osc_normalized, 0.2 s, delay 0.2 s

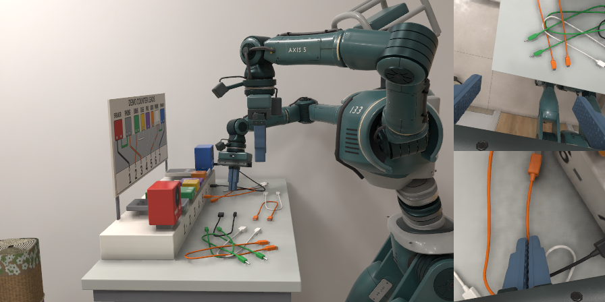R 478 -283 33, 9 24 -97, 93 -36 0, 2. L 362 319 244, 0 0 -100, 0 -100 0, 110. Base. Camera 334 1325 392, 10 -98 -14, -100 -10 -3

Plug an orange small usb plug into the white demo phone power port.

[-0.006, -0.003, 0.000, 0.000, 0.000, -0.006, 1.00, 0.000, 0.000, 0.000, 0.000, 0.000, 0.000, -1.00, 0.000, 0.000, 0.000]
